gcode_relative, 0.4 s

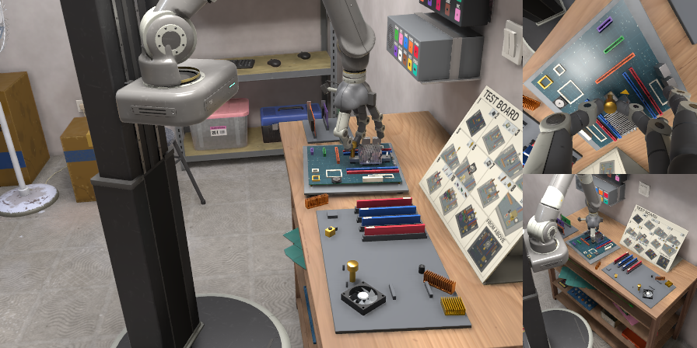R 434 273 93, -2 1 -100, 39 92 0, 16, tips 0 -21 175, 30 94 176, 0 19 178, -30 95 176. Base. Camera 713 -1104 717, -33 83 -46, 94 34 -7

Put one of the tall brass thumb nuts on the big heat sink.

G91 G1 X-0.4 Y-0.4 Z-0.1 A-0.7 B-0.1 C-46.3 S1.2
